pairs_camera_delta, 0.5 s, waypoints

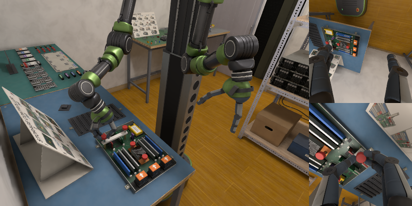R -224 144 839, -9 83 55, -100 -7 -5, 16, tips 0 -18 145, 12 16 145, -12 16 147. L 223 40 674, -38 73 56, 64 65 -41, 126, tips 0 75 146, 12 -74 147, -12 -74 146. Base. Camera 702, 7 -82 -57

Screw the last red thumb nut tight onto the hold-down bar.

R: position x=-1 y=+0 z=-1 rotation rx=-5.9 ry=+60.9 rz=+39.4 grip=-15 thumb thumb_x=+0 thumb_y=+8 thumb_z=-3 index index_x=+0 index_y=-5 index_z=-2 middle middle_x=+0 middle_y=-6 middle_z=-2 | L: position x=+0 y=+0 z=+0 thumb thumb_x=+0 thumb_y=+0 thumb_z=+0 index index_x=+0 index_y=+0 index_z=+0 middle middle_x=+0 middle_y=+0 middle_z=+0 | base forward=-1 left=-1 turn_left=+0.0
